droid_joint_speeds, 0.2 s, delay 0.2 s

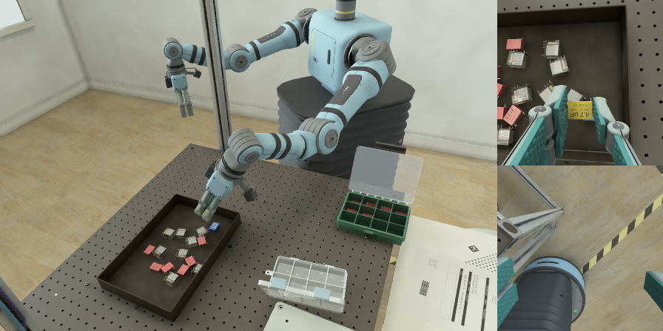R joints 70 0 45 0 -115 0, 553 -213 891, 0 0 -100, 0 -100 0, 120. L joints 60 26 53 36 -94 -56, 596 355 887, 42 -26 -87, -68 -72 -12, 26. Torso joints 253. Camera 669 1039 1519, -22 -77 -60, -94 32 -7

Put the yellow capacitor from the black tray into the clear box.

[0.00, 0.00, 0.01, 0.00, 0.00, 0.00, 0.00, 0.03, 0.35, -0.09, -0.08, -0.27, -0.15, 1.00, 0.000]
